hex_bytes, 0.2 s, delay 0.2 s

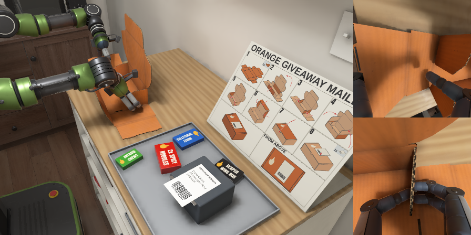R -148 620 864, 46 87 18, 40 -2 -92, 0, tips 0 -7 128, 12 11 130, -12 8 125. L -295 601 1110, 17 94 -29, 39 -33 -86, 50, tips 0 34 130, 12 -34 131, -12 -33 131. Base. Camera 624, 0 62 79, 100 -1 0

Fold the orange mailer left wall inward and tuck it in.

800800800800800800FFF8008008008008008008008008007F987979783A8648356FF80084D86680079C892800792892800800800
